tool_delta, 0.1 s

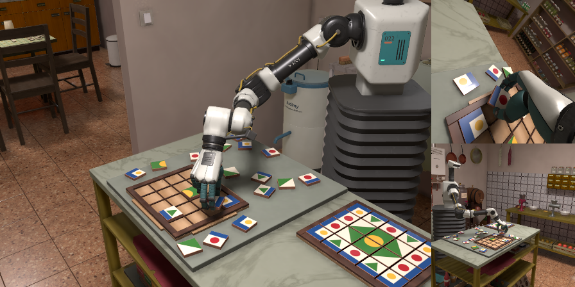R -28 672 1001, 1 100 0, -32 1 -95, 46, tips 16 16 124, 24 77 125, 7 77 125, -10 43 56, -22 42 50. Base. Camera 751, -1 45 90, 100 3 0

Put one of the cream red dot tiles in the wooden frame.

R484508500499499520485t501512498i500493499m500495499r500500500l501499500 B500500500
